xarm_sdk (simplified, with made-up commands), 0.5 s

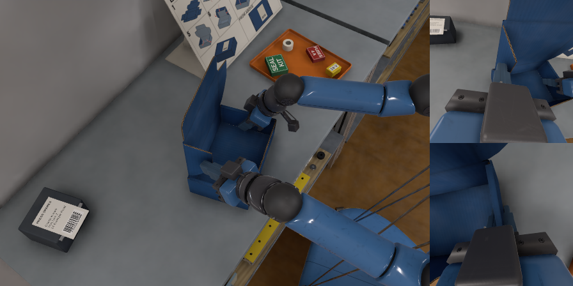R 541 -128 822, 48 1 -88, 3 -100 1, 14. L 548 113 961, 86 -29 -42, -32 -95 0, 0. Base. Camera 323 530 1818, 23 -48 -85, -92 -38 -4
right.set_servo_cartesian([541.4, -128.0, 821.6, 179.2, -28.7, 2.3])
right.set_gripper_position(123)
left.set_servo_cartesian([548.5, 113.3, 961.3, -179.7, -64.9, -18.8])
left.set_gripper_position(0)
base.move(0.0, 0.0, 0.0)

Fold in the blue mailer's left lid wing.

right.set_servo_cartesian([543.8, -127.0, 808.3, 179.1, -29.9, 2.4])
right.set_gripper_position(87)
left.set_servo_cartesian([590.0, 55.3, 950.2, -180.0, -69.7, -8.7])
